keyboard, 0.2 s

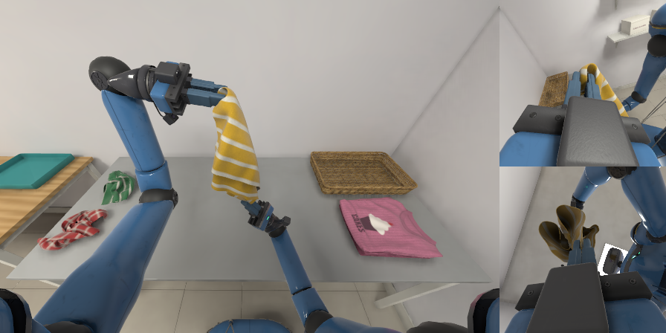R -10 468 340, -55 -83 2, -46 29 -84, 5. L -60 124 355, 99 13 -10, -15 43 -89, 13. Base. Head 0 42. Camera 1601, 0 67 74, 100 0 0

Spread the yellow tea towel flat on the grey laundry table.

R> x5 L> x6
